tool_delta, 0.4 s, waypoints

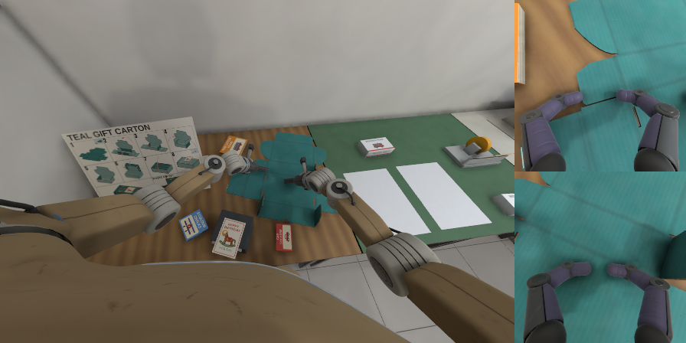R 175 658 419, -13 82 55, 98 2 20, 21, tips 0 -20 126, 0 17 126. L 3 652 480, 38 78 50, 89 -17 -41, 46, tips 0 31 130, 0 -32 130. Base. Head 14 55. Camera 658, 0 82 57, 100 0 0

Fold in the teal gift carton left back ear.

R492503505499499500511t500496504i500507504 L499507502499500500487t500500501i500505502 B500500500
